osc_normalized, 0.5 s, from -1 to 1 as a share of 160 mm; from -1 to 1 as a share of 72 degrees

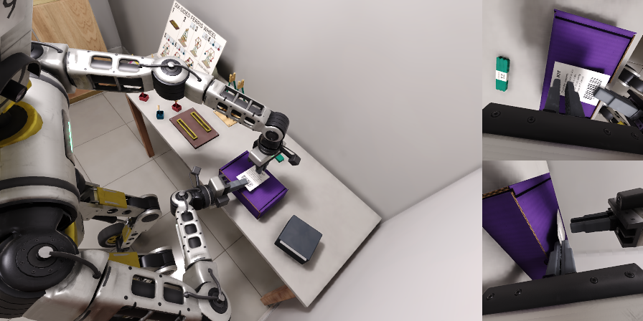R 477 -62 81, 98 9 -20, 20 4 98, 0. L 549 -42 100, 0 0 -100, -95 -31 0, 10. Base. Camera 248 -371 783, 31 46 -83, 91 -40 11

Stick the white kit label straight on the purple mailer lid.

[-0.003, -0.001, -0.013, 0.000, 0.000, 0.000, 1.00, 0.006, 0.003, -0.160, 0.000, 0.002, 0.000, 0.85, 0.000, 0.000, 0.000]
